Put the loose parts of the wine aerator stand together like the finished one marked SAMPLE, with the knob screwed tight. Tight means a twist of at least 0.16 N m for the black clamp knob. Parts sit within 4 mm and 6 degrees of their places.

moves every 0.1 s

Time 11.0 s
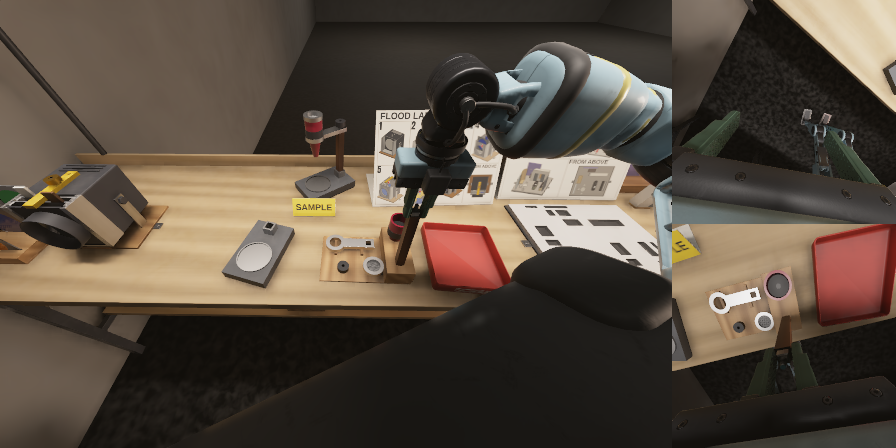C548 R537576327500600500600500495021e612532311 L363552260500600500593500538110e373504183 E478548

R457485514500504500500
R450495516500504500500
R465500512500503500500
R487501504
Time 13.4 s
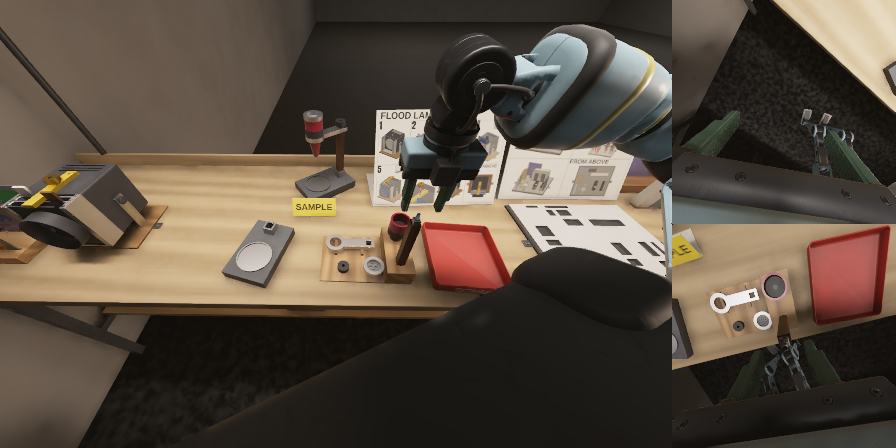C548 R540575327500600500600500496058e615533309 L363552260500600500593500538110e373503183 E478548

R500523500
R500522501500500500487e503506499
R500522500e502504499
R500521500500500500492
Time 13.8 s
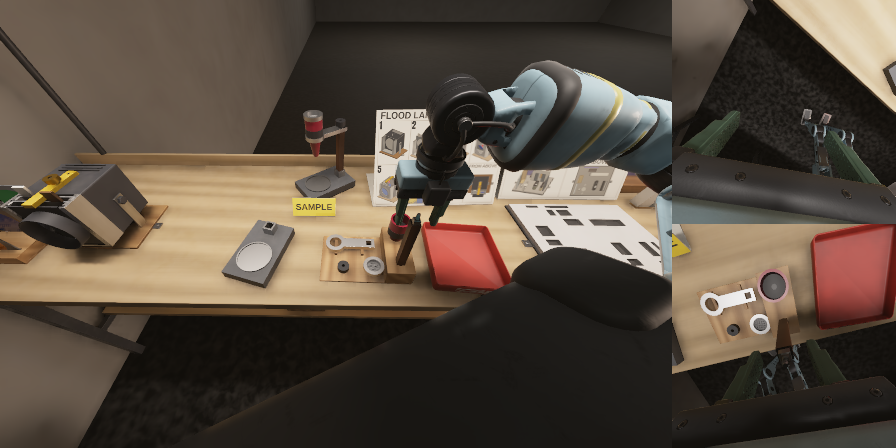C548 R540585327500600500600500496058e615536309 L363552260500600500593500538110e373503183 E478549

R500519500
R500517500
R500509500
hold
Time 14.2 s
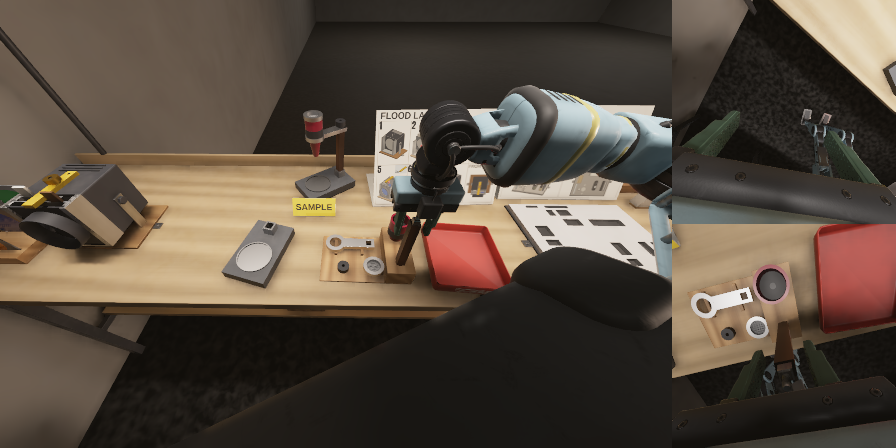C548 R540592327501600500600499496050e615538309 L363552260500600500593500538110e373503183 E478548

hold
R500500500500500500460
R500500500500500500460
R500500500500500500460
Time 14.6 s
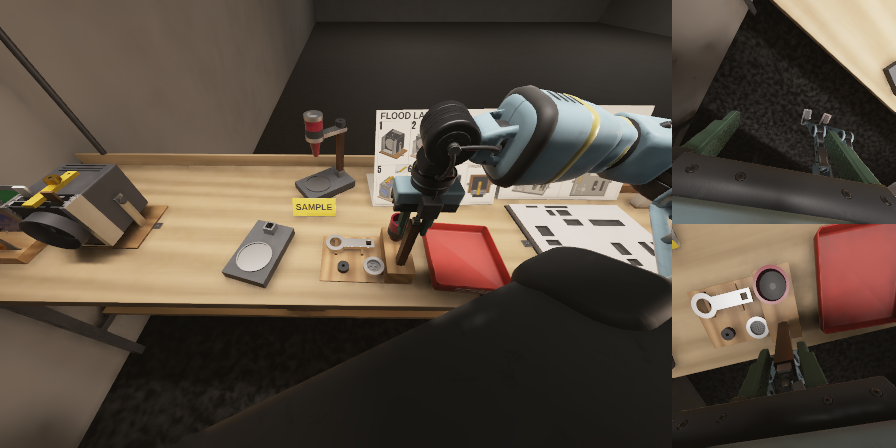C548 R540592327500600500600500496027e615538309 L363552260500600500593500538110e373503183 E478548

R500500500500500500466
hold
hold
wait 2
R500485500
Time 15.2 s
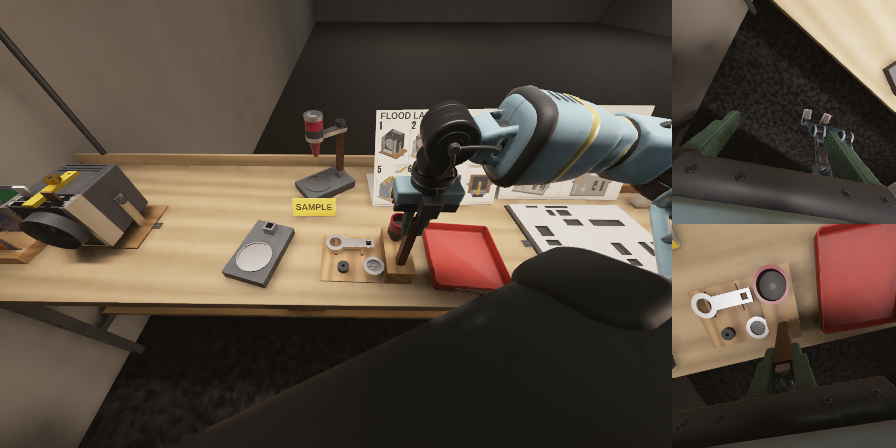C548 R540592327501600500600499496019e615538309 L363552260500600500593500538110e373503183 E478548

R499469500
R494458502500501500500
R487458504e486482509
R471469509500502501500e474481516
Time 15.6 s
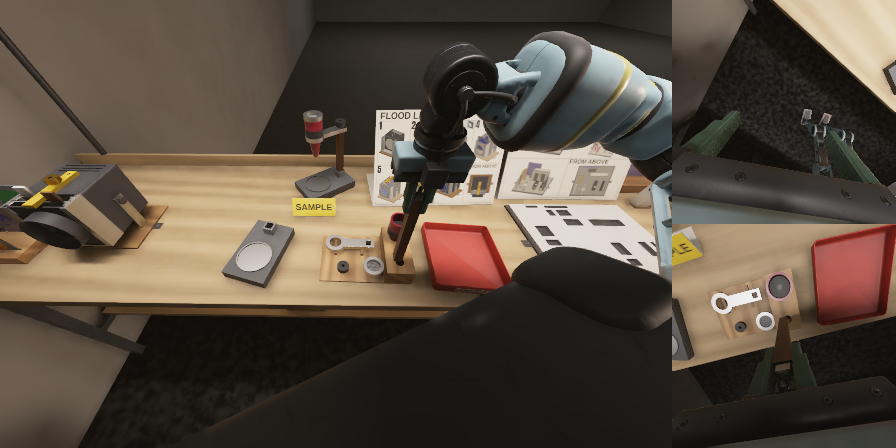C548 R536574328500600500600500495019e612532311 L363552260500600500593500538110e373503183 E478548

R457485514500504501500
R451495517500504500500
R449500517501504500500
R450502516501504500500
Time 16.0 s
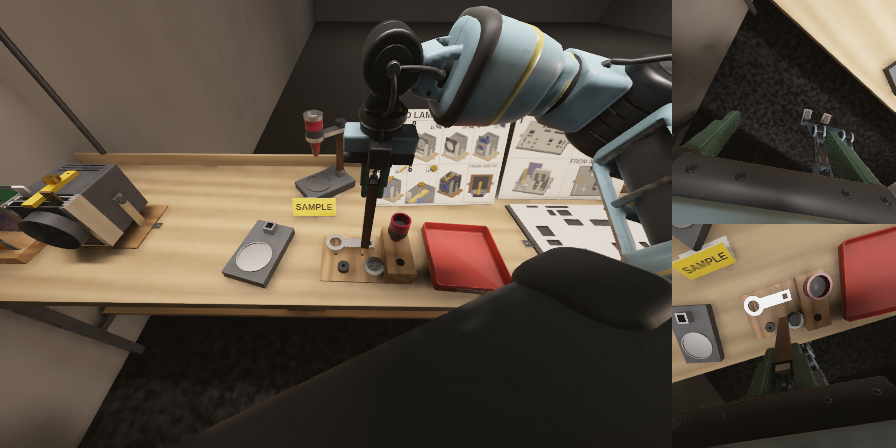C548 R514572335501600500599499489019e593528321 L363552260500600500593500538110e373503183 E478548

R450503516500504501500
R450503516500505501500
R450504517501505500500e450496507
R450504517501504500500
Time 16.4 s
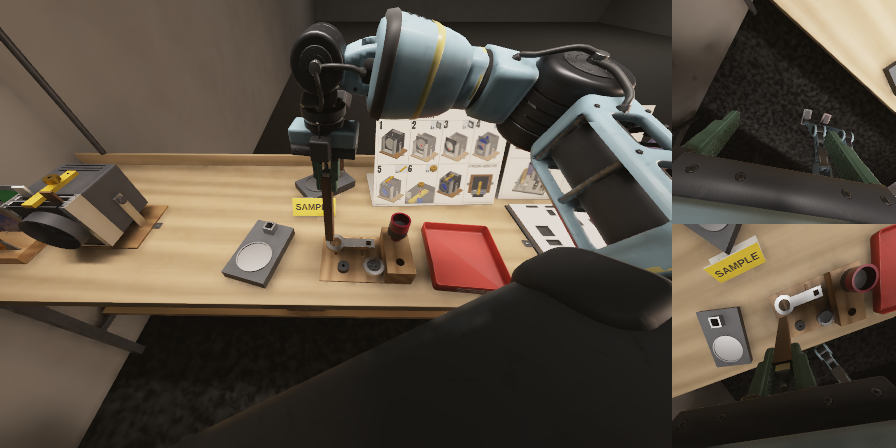C548 R493574342501600500598499482019e571527326 L363552260500600500593500538110e373503183 E478548

R450503516501504501500
R450503516500504501500
R450503517500504500500
R453504516501504500500
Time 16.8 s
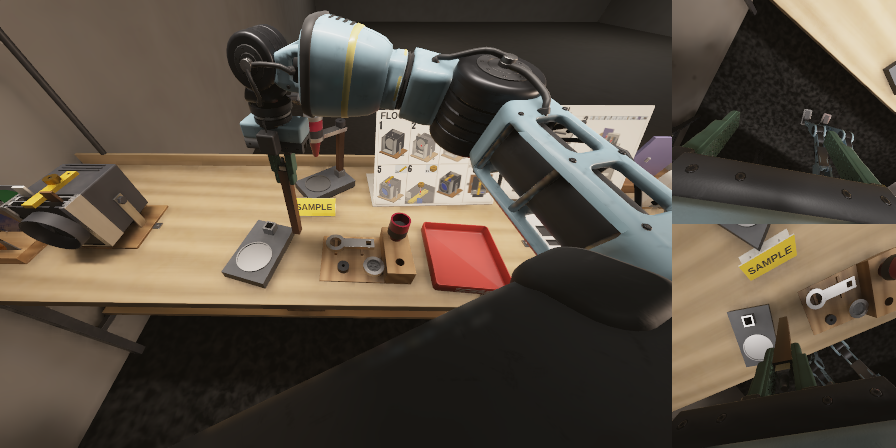C548 R473575348501600499597499477019e546527325 L363552260500600500593500538110e373503183 E478548

R456504515501504500500
R463503512501503501500
R471502510501502501500
R481501508
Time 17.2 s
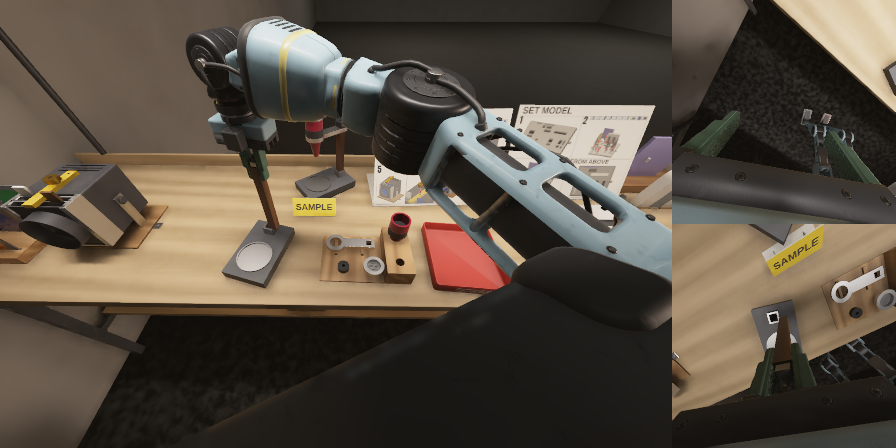C548 R456576354500600499596500472019e525529318 L363552260500600500593500538110e373503183 E478548

R489501504501501500500
R496501502
hold
hold
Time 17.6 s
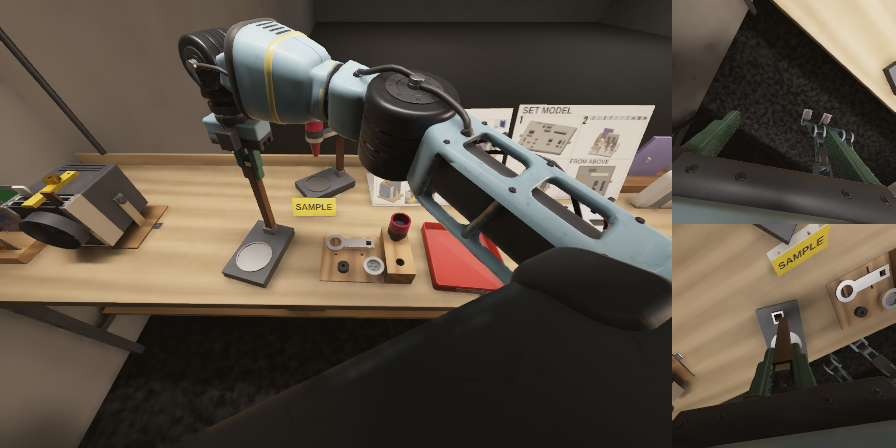C548 R454576355500600500596500471019e520530315 L363552260500600500593500538110e373503183 E478548

hold
R496500506499500500500
R493500509499499500500
R493500507
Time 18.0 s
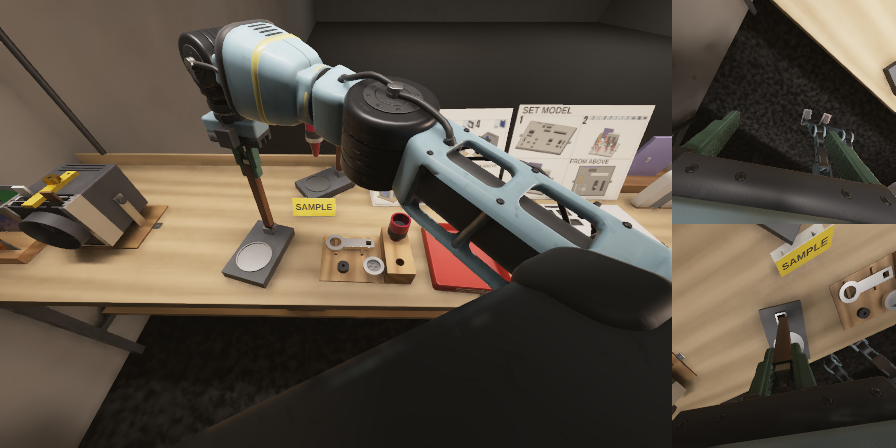C548 R452576357500600499596500472019e514530312 L363552260500600500593500538110e373503183 E478548

R496499504
R499499502500500500500
hold
hold
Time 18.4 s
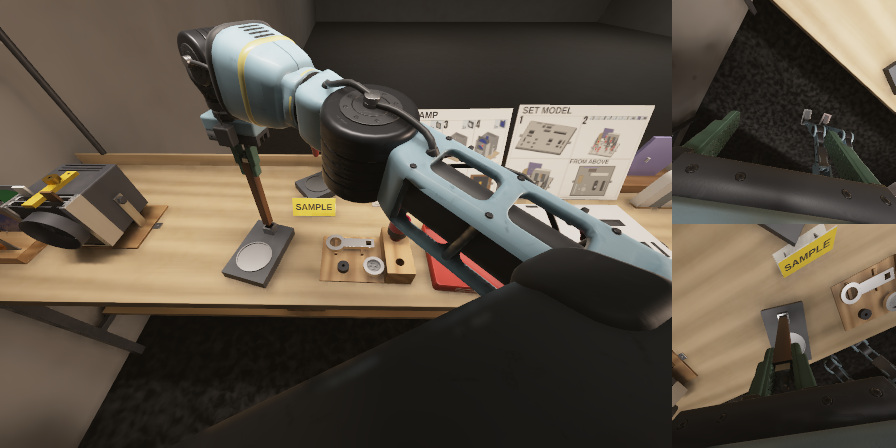C548 R451576358500600499596500472019e508531307 L363552260500600500593500538110e373503183 E478548

R500500500
hold
R500501500
R500504500
R500508501
R500509501
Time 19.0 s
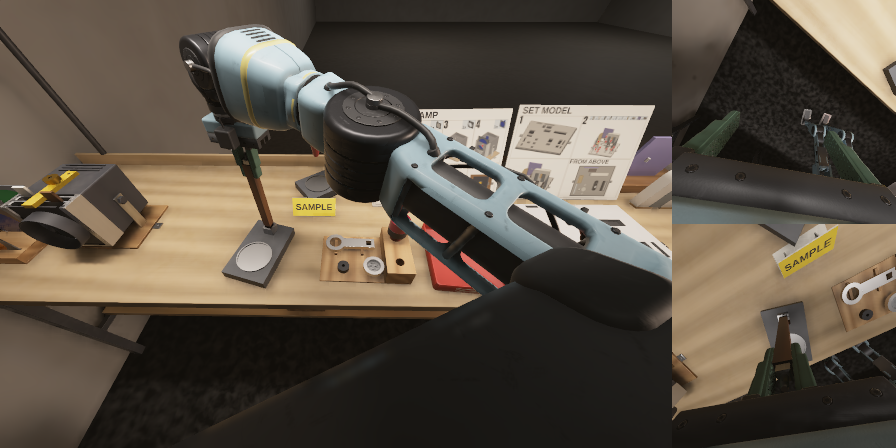C548 R451578358500600499596500472019e509532308 L363552260500600500593500538110e373503183 E478548

R500508500
R501511500
R501515500
R500518500
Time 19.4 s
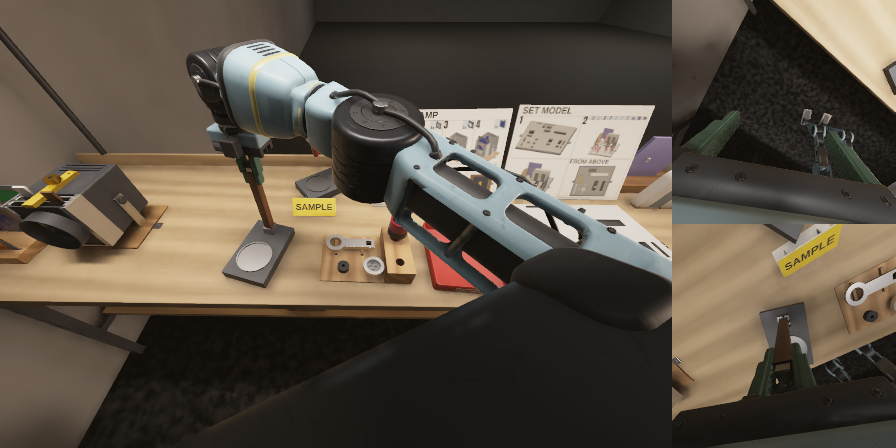C548 R452583358500600499596500472019e512534311 L363552260500600500593500538110e373503183 E478548

R500520500
R500520500
R501518500
R500513500
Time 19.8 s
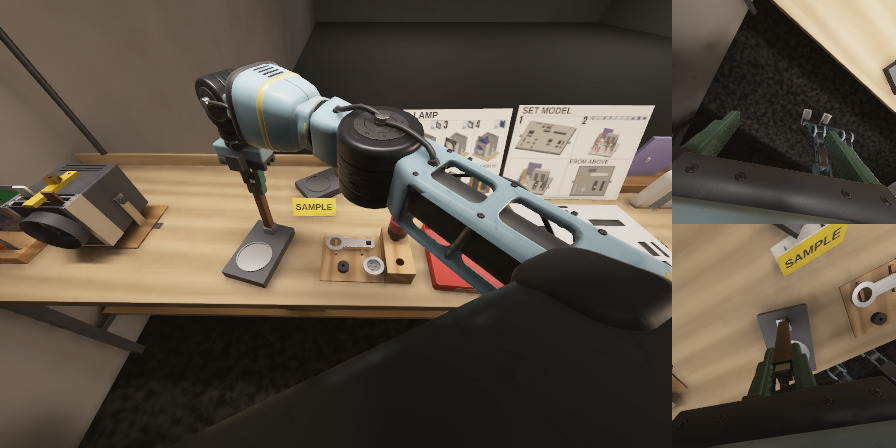C548 R451591358500600500596500472019e513538312 L363552260500600500593500538110e373504183 E478548

R500506501500500500500
hold
hold
R500503501500500500519
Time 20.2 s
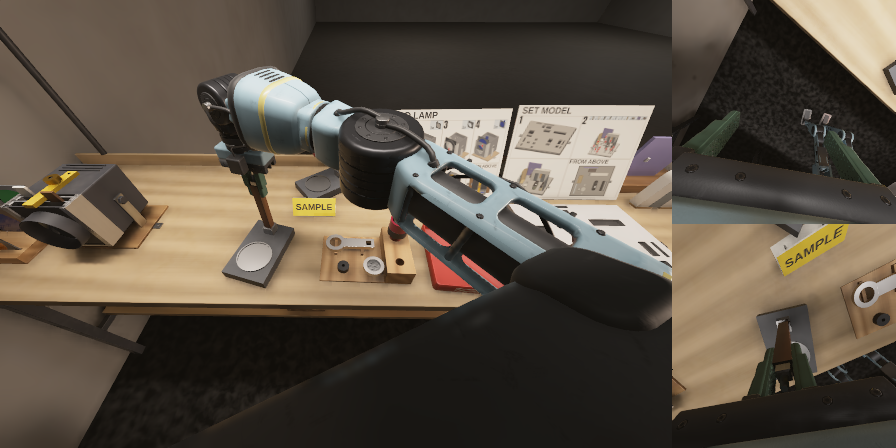C548 R451591358500600500596500472019e514539312 L363552260500600500593500538110e373504183 E478548

hold
hold
hold
hold
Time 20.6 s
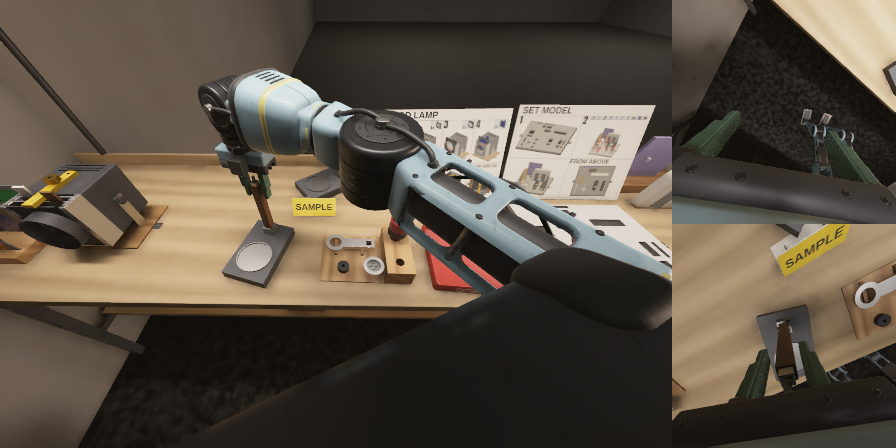C548 R451592358500600500596500472038e514539312 L363552260500600500593500538110e373503183 E478548

hold
hold
R500485500
R500469500
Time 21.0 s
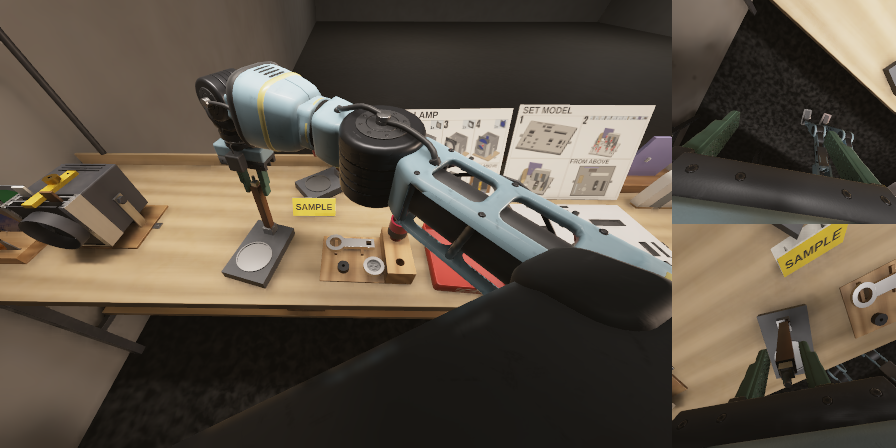C548 R452587358500600500596500472038e514538312 L363552260500600500593500538110e373503183 E478549

R500457500
R502456499500501500500
R507468499500506500500
R514485498500511500500
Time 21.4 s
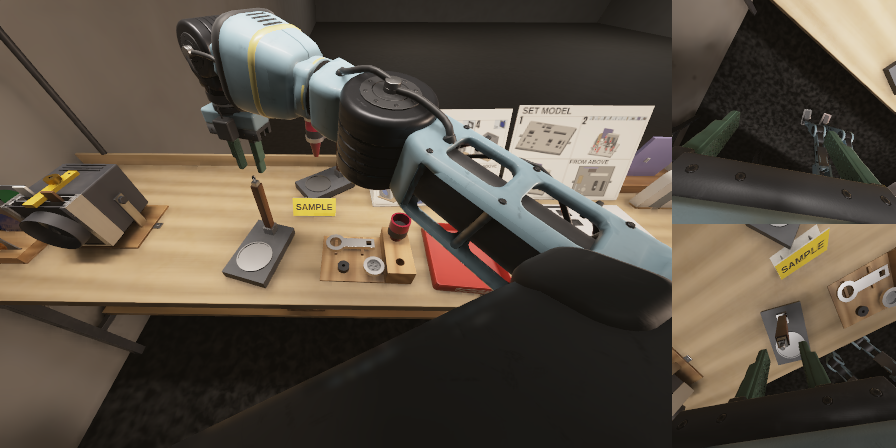C548 R454572358500600500594500466038e513529311 L363552260500600500593500538110e373503184 E478548

R519498498500514500500
R521507497500516500500
R522515496500517500503
R523519496500518499500
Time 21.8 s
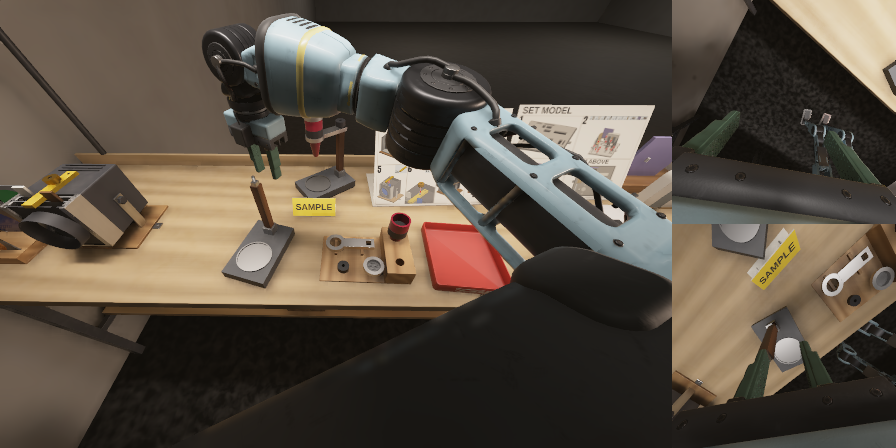C548 R463576356500600500583501444041e530529320 L363552260500600500593500538110e373503183 E478548

R522520496499518500500
R522520496499518500500
R523519496500518500500
R523519496500518499500e526504507
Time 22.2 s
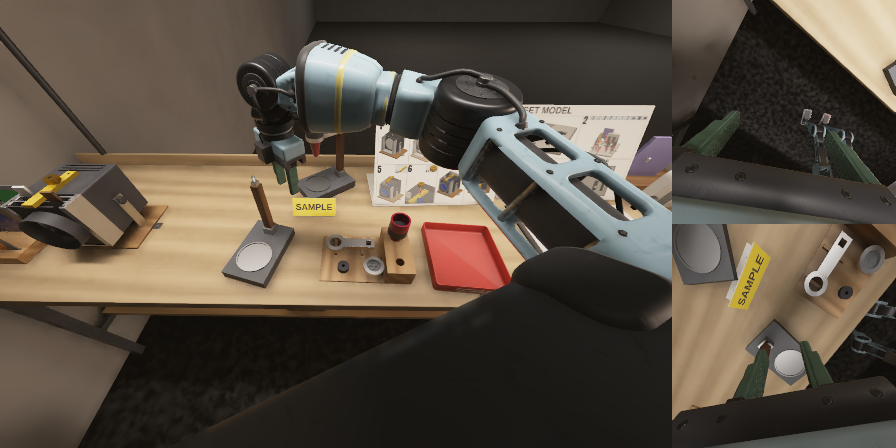C548 R473585354500600500564500423041e543532325 L363552260500600500593500538110e373503183 E478548

R522519496500517500500
R522518496500517500500
R522519496500518500503
R522519497500518500500
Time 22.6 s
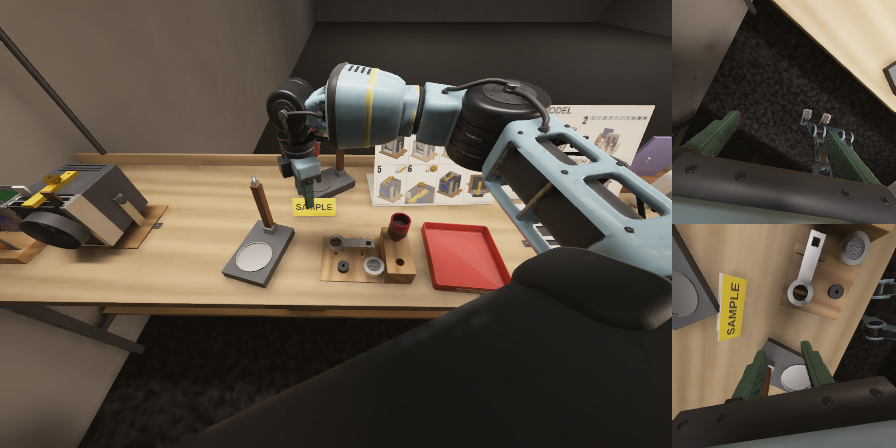C548 R482593353500600500541500409044e555535327 L363552260500600500593500538110e373503183 E478548

R523520496500517499500
R523520496500518500500
R525522496500518500500
R530526495500517500500
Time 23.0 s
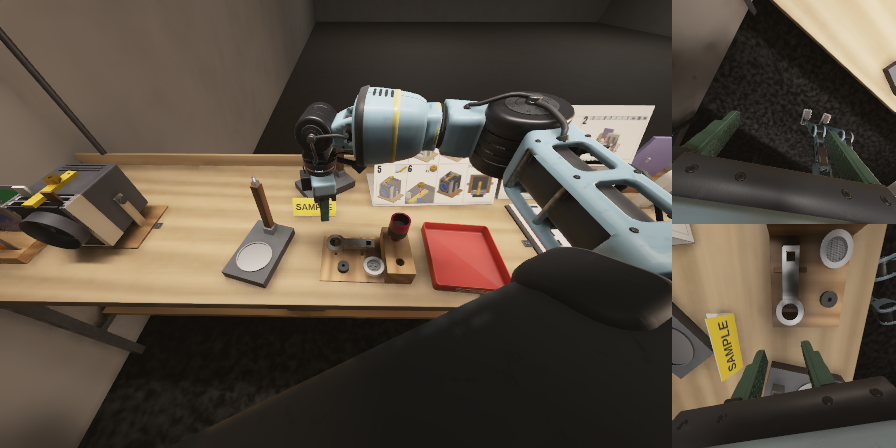C548 R493603351500600500515500401044e566539328 L363552260500600500593500538110e373503183 E478548

R533530494500516500500
R535532494500514500500
R533531494500510499500
R526525495500506500500e521507496
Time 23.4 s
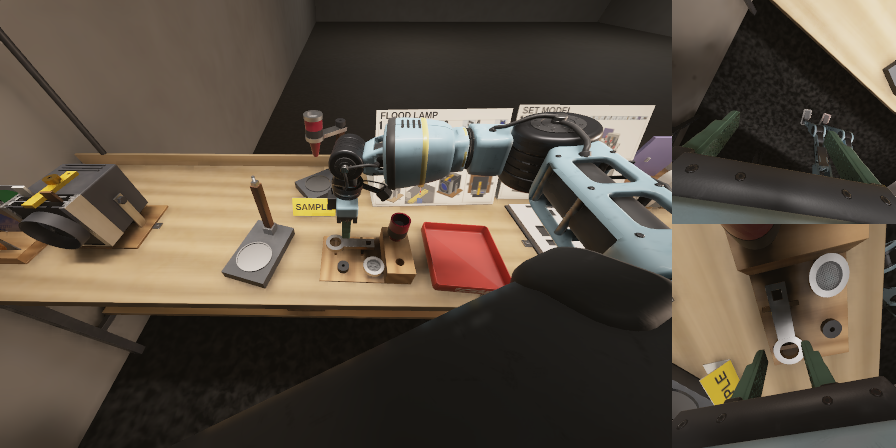C548 R508616348500600500497500400044e579545326 L363552260500600500593500538110e373503183 E478548

R518518497
R510510498
R505505499
hold
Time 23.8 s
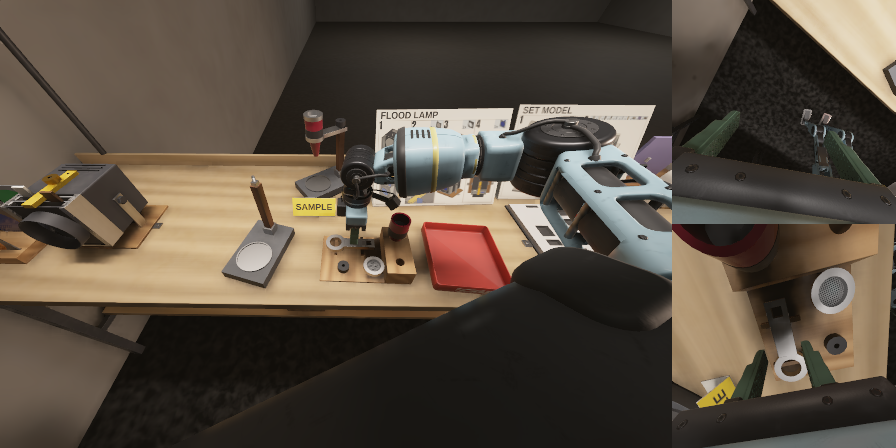C548 R512620347500600500496500400044e584546325 L363552260500600500593500538110e373503183 E478548

hold
hold
R501508500
R503516500
R503520500
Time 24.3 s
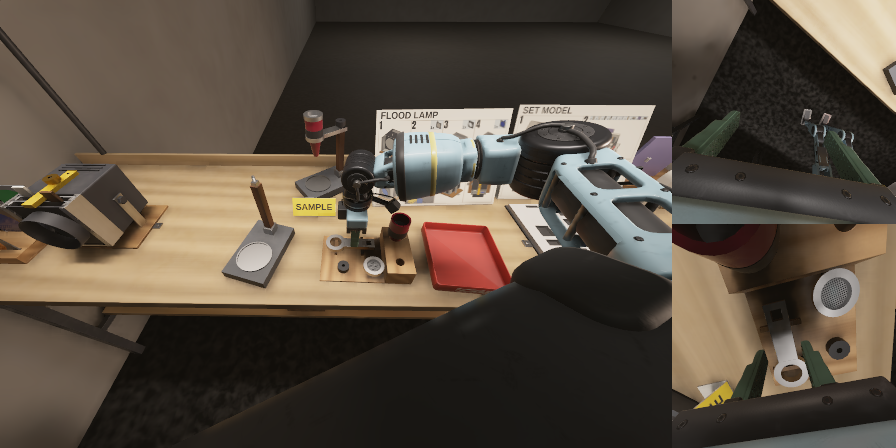C548 R513624347500600500496500400044e584548325 L363552260500600500593500538110e373503183 E478548

R501519501
R500518500
R500514500
R500508500
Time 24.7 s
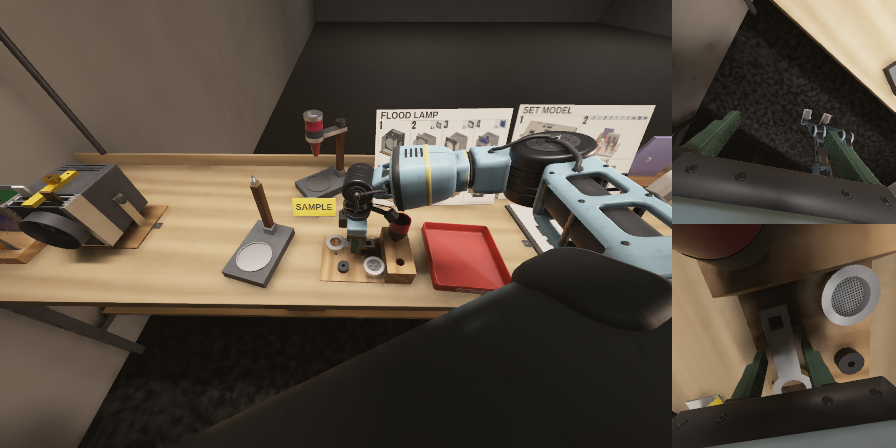C548 R513631347500600500496500400044e583552325 L363552260500600500593500538110e373503183 E478548

hold
hold
R500500500500500500460
R500500500500500500460
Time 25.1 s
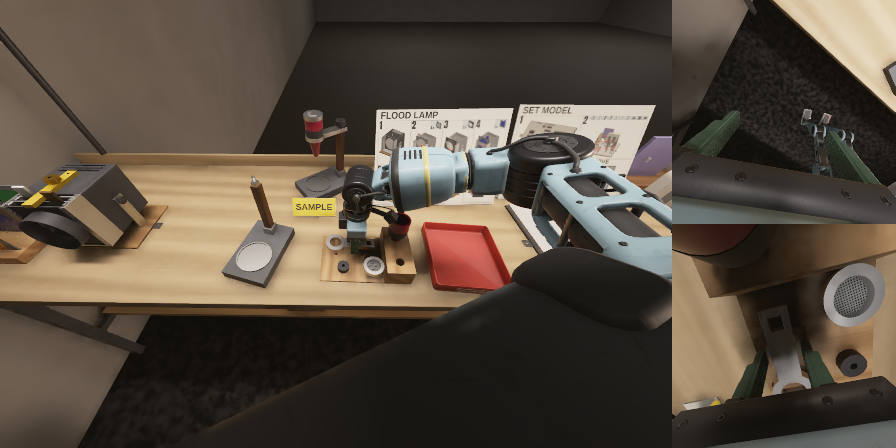C548 R513632348500600500496500400036e583552325 L363552260500600500593500538110e373503183 E478548

R500500500500500500464
hold
hold
hold
R500485500
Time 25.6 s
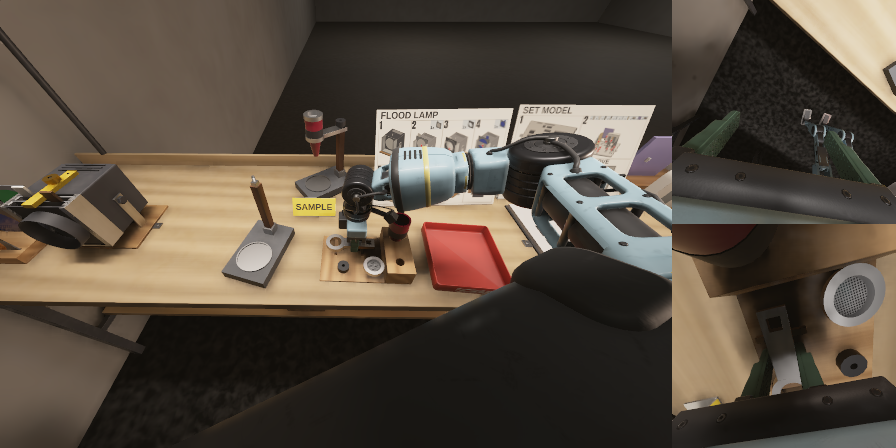C548 R513632347500600500496500400029e583552325 L363552260500600500593500538110e373503183 E478548

R500468500
R499454500500499500500
R498450499499497500500e503475500
R494448499499493500500
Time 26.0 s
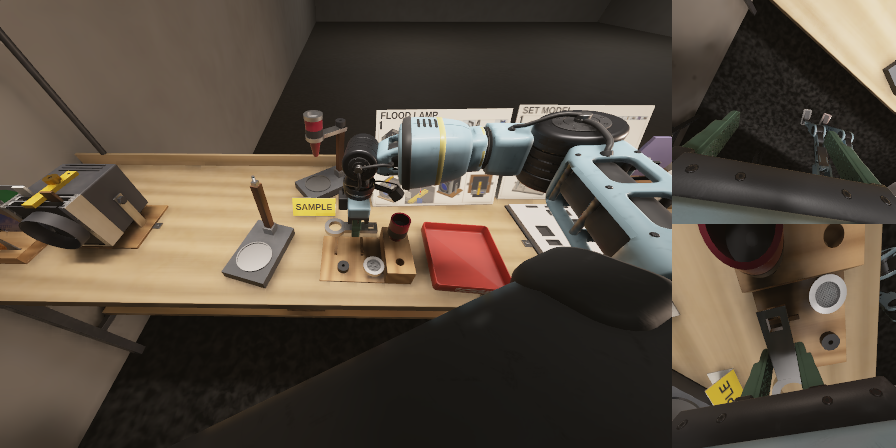C548 R512612348499600500499500400029e585544325 L363552260500600500593500538110e373504183 E478548

R491450498500488500500
R489459497500484499500
R488468497500482500500
R488477498500482500500
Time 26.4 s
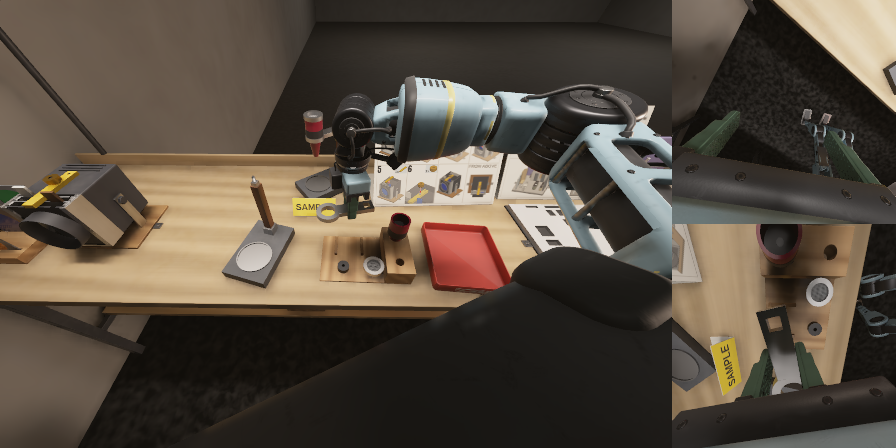C548 R507595346500600500524500403029e583536326 L363552260500600500593500538110e373503183 E478548

R487481498500482500500
R487482498500482500500
R487482497499482500500
R488483497499482500500
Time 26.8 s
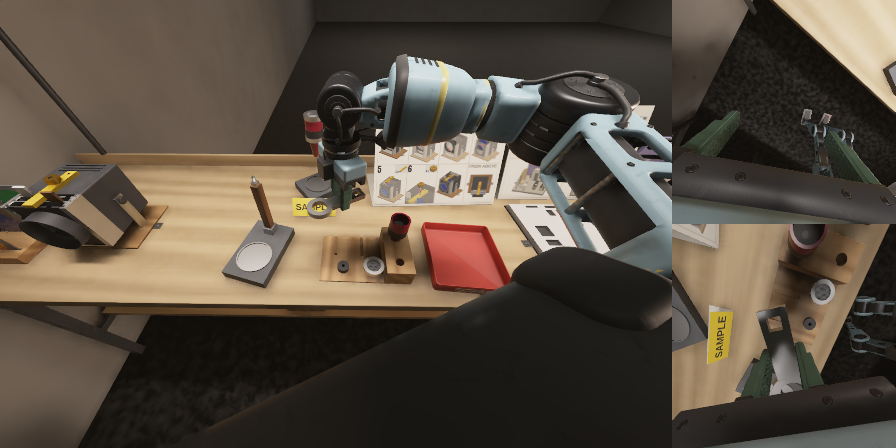C548 R502587345500600500549499413029e578533326 L363552260500600500593500538110e373503183 E478548

R488483497500482500500e488491501
R487483497500482500500e489489500
R487483497500482500500
R485483497500482500500
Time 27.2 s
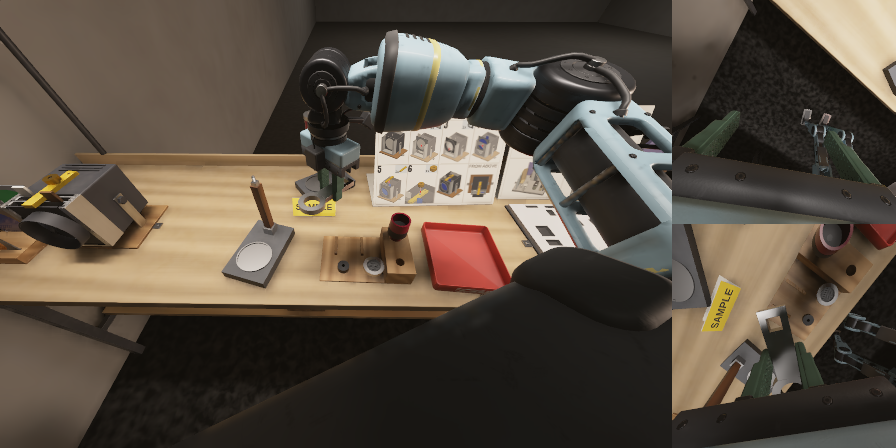C548 R496579344500600500572500430029e572528326 L363552260500600500593500538110e373503183 E478548

R482486496500481500500
R477487495500482500500
R472489493500482500500
R464492491500482501500
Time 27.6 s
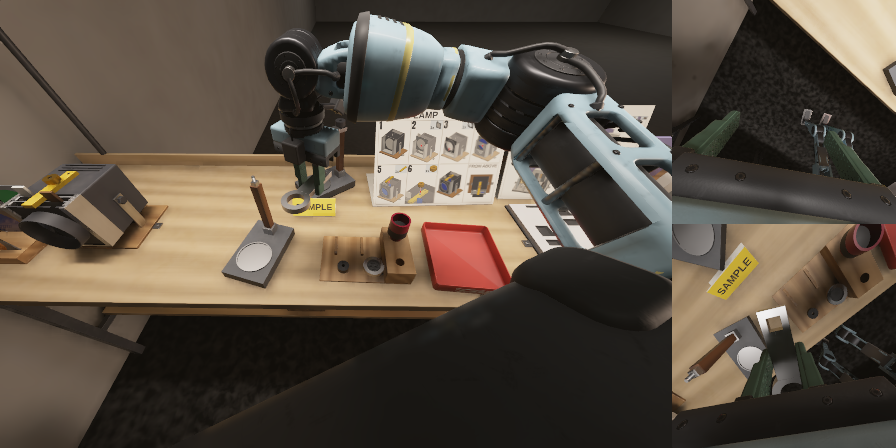C548 R485574341500600500588500453029e563526327 L363552260500600500593500538110e373503183 E478548

R458495491500483501500
R461499491500487500500
R468501493500491500500
R480502496500495500500
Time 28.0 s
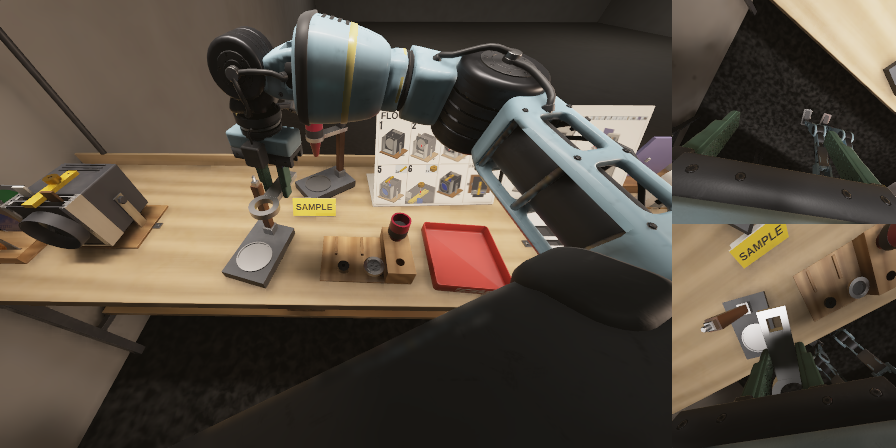C548 R469574338500600500595500470029e547526325 L363552260500600500593500538110e373503183 E478548

R489501497500497500500
hold
R499500500
hold
hold
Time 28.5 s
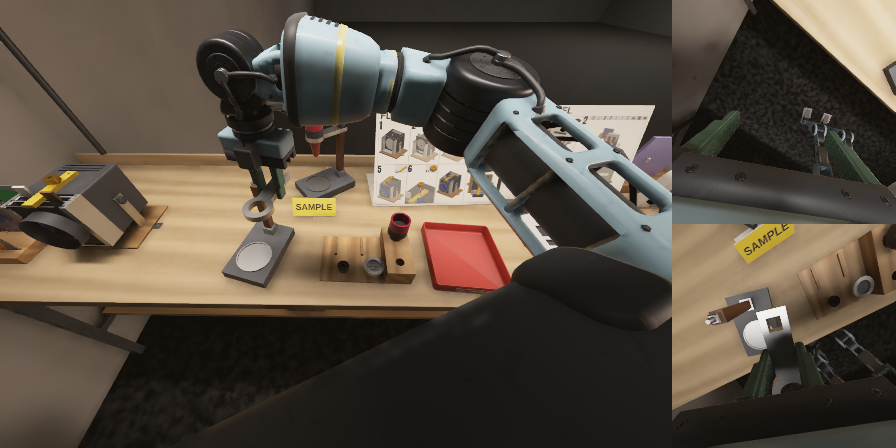C548 R467574337500600500596500472029e544527324 L363552260500600500593500538110e373503183 E478548

hold
B508503500
B519508500
B525511500
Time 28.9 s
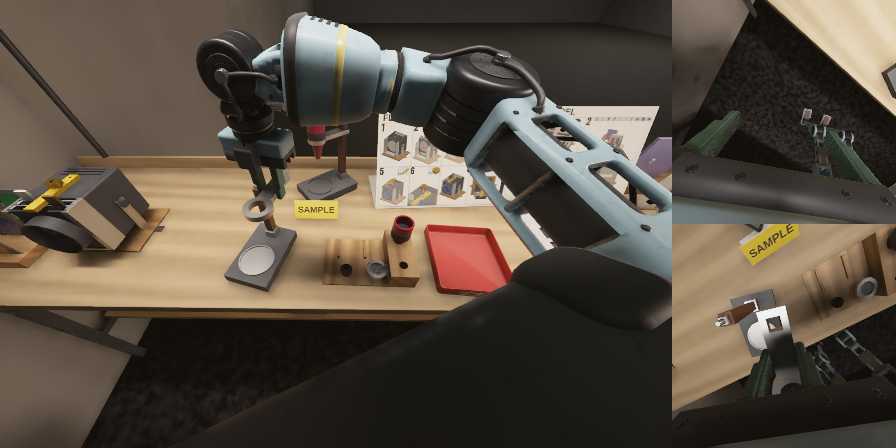C548 R467574337500600500596500472029e544527324 L363551260500600501593500538110e374504183 E477548

B520509499
hold
hold
hold
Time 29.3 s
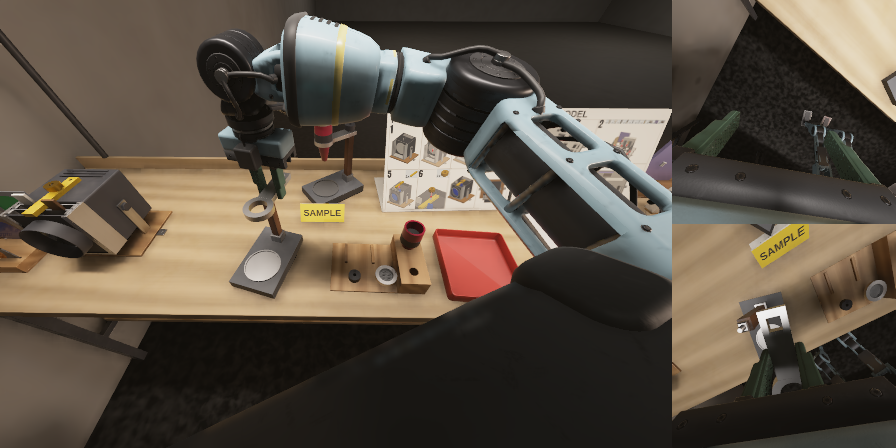C548 R467574337500600500596500471029e543527325 L363552260500600500593500538110e373504184 E478549

hold
hold
hold
hold
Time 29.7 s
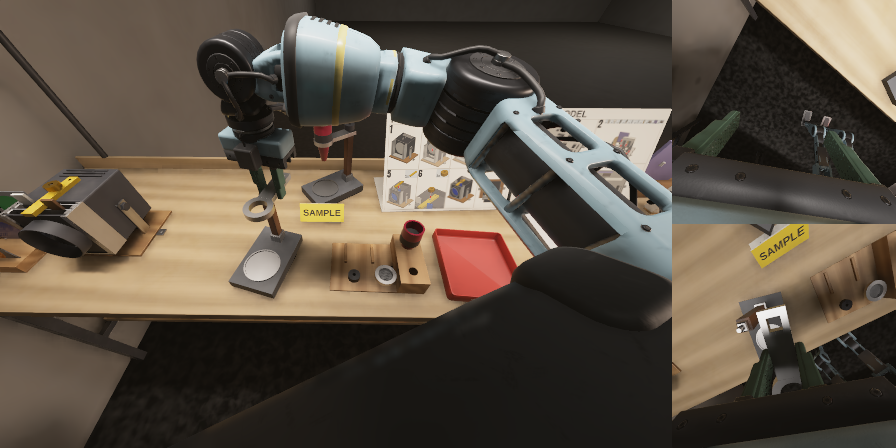C548 R468575337501600500596499471029e544527324 L363552260500600500593500538110e374503183 E478549

hold
hold
hold
R491501502
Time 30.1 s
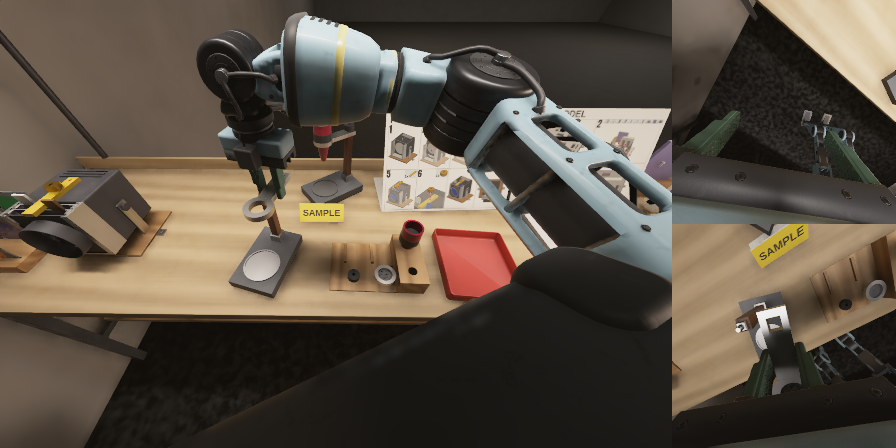C548 R467574337500600500596500471029e544527324 L363552260500600500593500538110e373503183 E478548

R483502504
R480503504
R480503504
R482503504
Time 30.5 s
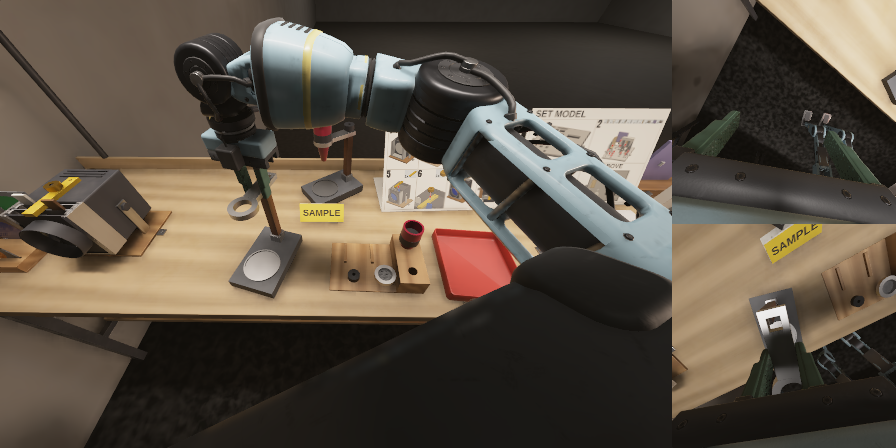C548 R459576339501600500596499471029e535528322 L363552260500600500593500538110e373503183 E478548

R484504504
R490505502
R496507501
R499509500
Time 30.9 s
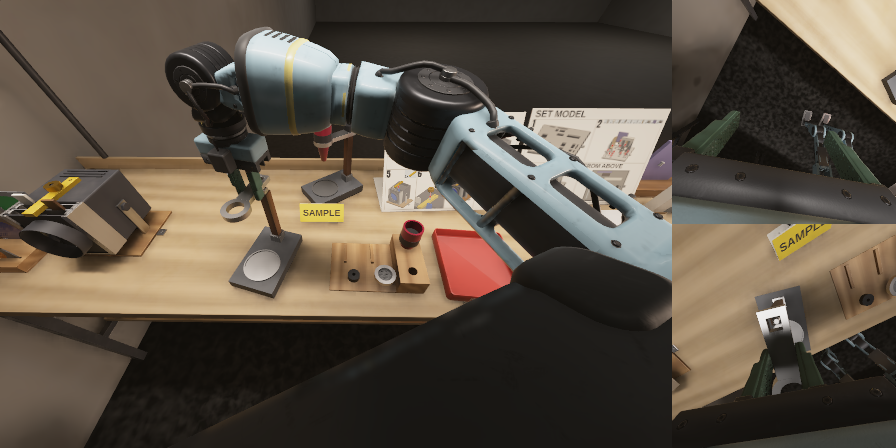C548 R455579340501600500596499471029e529529320 L363552260500600500593500538110e373503183 E478548

R500509500
R500509500
R500509500
R500509500
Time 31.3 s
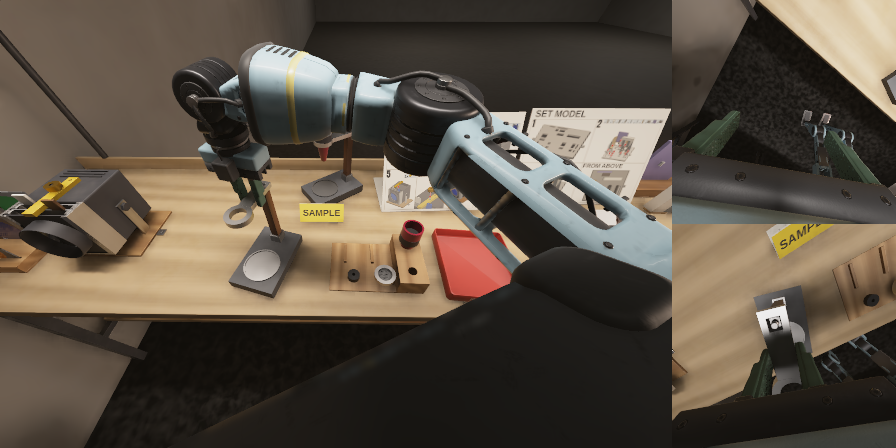C548 R455583340500600500596500471029e530531321 L363552260500600500593500538110e373503183 E478548

R500508500
R500505500
hold
hold
R500501500499500500518
